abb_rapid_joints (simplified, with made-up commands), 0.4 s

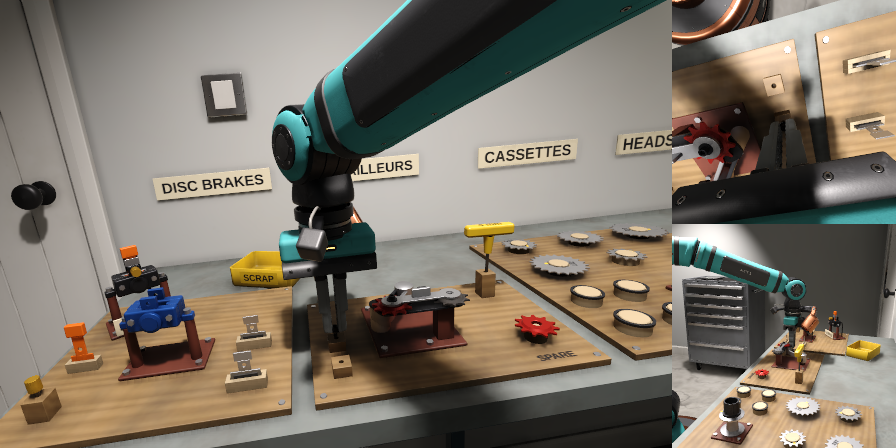R joints -15 -5 115 0 70 30, 566 135 869, 0 0 -100, 26 97 0, 7. Camera 175 264 1108, 91 -33 -26, -36 -93 -8
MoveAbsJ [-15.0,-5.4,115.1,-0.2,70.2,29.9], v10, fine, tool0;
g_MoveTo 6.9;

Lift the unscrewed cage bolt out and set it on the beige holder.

MoveAbsJ [-15.0,-5.1,116.0,-0.2,68.9,29.9], v30, fine, tool0;
g_MoveTo 0.3;
